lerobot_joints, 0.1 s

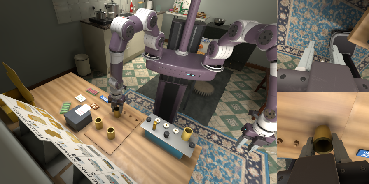R joints 26 39 45 91 0 4 -26, 347 -329 62, 0 0 -100, -1 -100 0, 41. L joints 21 37 32 78 0 33 -27, 469 342 172, 0 0 -100, -12 -99 0, 38. Torso joints 869. Base. Camera 928 -77 746, -75 -16 -64, -26 96 6
{"right_j1.pos": 26.2, "right_j2.pos": 39.2, "right_j3.pos": 45.3, "right_j4.pos": 91.1, "right_j5.pos": 0.1, "right_j6.pos": 4.4, "right_j7.pos": -25.8, "right_grip.pos": 44, "left_j1.pos": 20.6, "left_j2.pos": 36.7, "left_j3.pos": 31.7, "left_j4.pos": 78.1, "left_j5.pos": 0.0, "left_j6.pos": 33.4, "left_j7.pos": -27.5, "left_grip.pos": 40, "t1.pos": 868.9, "forward.pos": 0.0, "left.pos": 0.0, "turn_left.pos": 0.0}

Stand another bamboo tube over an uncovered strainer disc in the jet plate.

{"right_j1.pos": 26.1, "right_j2.pos": 38.8, "right_j3.pos": 45.2, "right_j4.pos": 91.3, "right_j5.pos": 0.1, "right_j6.pos": 4.5, "right_j7.pos": -25.7, "right_grip.pos": 34, "left_j1.pos": 20.6, "left_j2.pos": 36.7, "left_j3.pos": 31.7, "left_j4.pos": 78.0, "left_j5.pos": 0.0, "left_j6.pos": 33.4, "left_j7.pos": -27.5, "left_grip.pos": 40, "t1.pos": 869.0, "forward.pos": 0.0, "left.pos": 0.0, "turn_left.pos": 0.0}
